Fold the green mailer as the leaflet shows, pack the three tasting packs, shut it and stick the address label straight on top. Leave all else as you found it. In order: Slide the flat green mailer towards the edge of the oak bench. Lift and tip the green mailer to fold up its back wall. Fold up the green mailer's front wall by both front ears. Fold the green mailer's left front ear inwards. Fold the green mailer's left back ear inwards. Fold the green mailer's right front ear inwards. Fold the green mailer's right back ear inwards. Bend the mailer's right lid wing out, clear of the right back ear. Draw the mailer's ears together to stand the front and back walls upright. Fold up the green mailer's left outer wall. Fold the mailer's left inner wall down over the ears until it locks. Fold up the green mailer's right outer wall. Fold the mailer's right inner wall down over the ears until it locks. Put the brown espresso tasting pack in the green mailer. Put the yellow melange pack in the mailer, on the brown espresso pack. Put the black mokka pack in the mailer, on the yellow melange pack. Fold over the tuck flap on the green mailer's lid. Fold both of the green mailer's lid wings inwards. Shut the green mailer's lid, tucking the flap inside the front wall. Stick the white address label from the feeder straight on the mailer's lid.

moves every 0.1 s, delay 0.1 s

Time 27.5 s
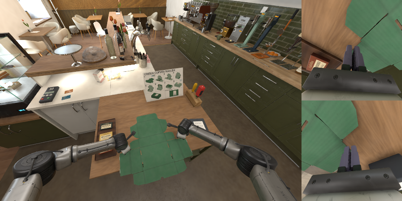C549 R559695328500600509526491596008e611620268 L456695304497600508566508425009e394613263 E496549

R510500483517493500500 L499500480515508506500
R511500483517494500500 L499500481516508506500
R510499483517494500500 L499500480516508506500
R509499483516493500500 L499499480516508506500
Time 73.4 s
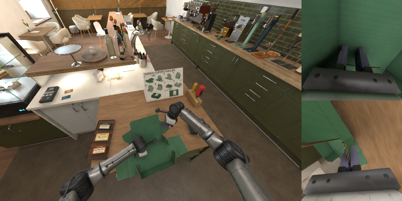C549 R527666333466591477510528596002e590624277 L488703301505600502531500405022e422646249 E496549

R501501500502483505500 L501507498500500499500
R500501501501482505500
R498502503500482504500
R498502503499482504500
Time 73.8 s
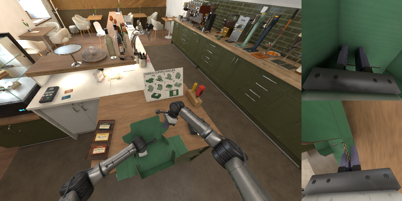C549 R527666333465589471483525595002e588623279 L488703301505600502531500405022e422646249 E496549

R498502503499483504500
R497502503499483504500
R497502503499482504500
R497502502499482504500
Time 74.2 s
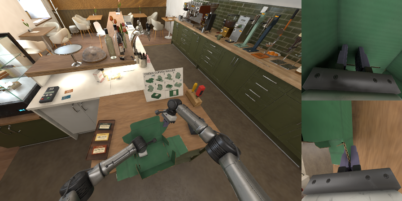C549 R526667335469586459454524585002e580620283 L488703301505600502531500405022e422646249 E496549

R497502502499483504500
R497502502499484503500
R497502502499485503500
R498502502500489502500
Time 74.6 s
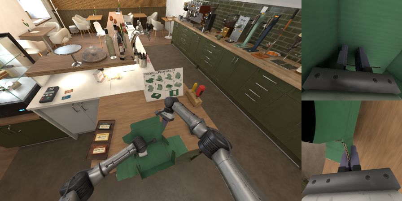C549 R525667337475583451434522572002e571616287 L488703301505600502531500405022e423646249 E496549

R499502501500494501500
R500501499500500499500
R501501498500506498500
R502501498500512496500
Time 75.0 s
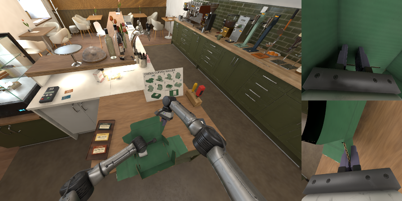C549 R525668338479582447424521561002e566614288 L488703301505600502531500405022e423646249 E496549

R502501497500516495500
R503501497500518494500
R502501497500518494500
R502501498498518493500e513503496
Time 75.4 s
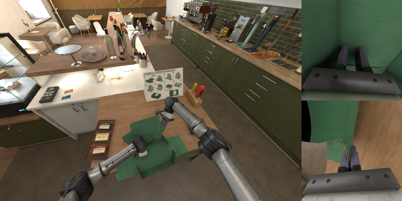C549 R525667337473584452441525577002e573617286 L488703301505600502531500405022e422646249 E496549

R501502500497517492500
R499503502495516491500
R499504504494516491500
R498504504495515491500
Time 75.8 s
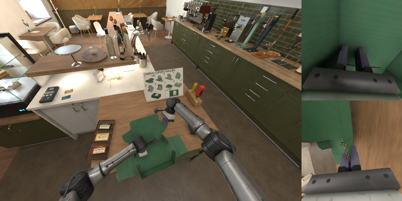C549 R526668337470584456466534588002e575618285 L488703301505600502531500405022e423646249 E496549

R499504503495514491540
R499504502496511493540
R500503501497507495540
R501502499499503498540
